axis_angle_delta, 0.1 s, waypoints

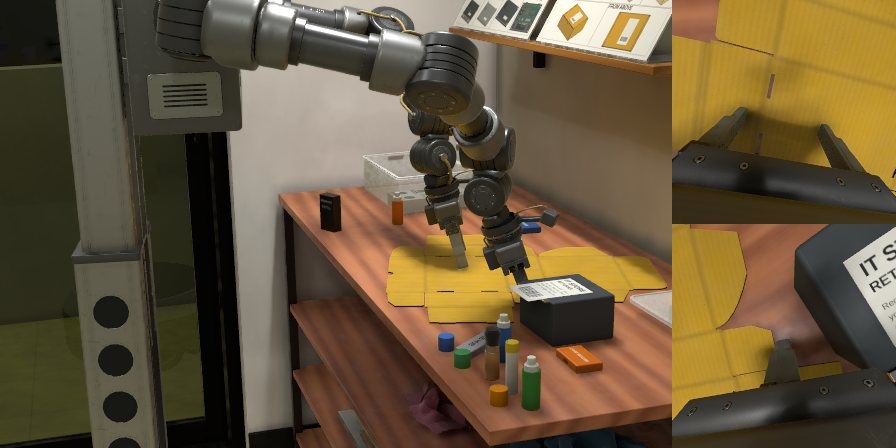R 612 -173 798, 34 -6 -94, -17 -99 0, 0. L 552 120 797, 26 -4 -97, -17 -99 0, 100. Base. Camera 148 -1831 1406, 8 96 -26, 100 -9 -3

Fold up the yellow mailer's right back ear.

right position: 0.3 1.1 2.7; rotation: 0.99 -0.15 -0.01 10.0; gripper: 0.0
left position: 0.0 -0.1 -0.9; rotation: 0.91 0.42 -0.03 0.4; gripper: 10.0
base: 0.0 0.0 0.0
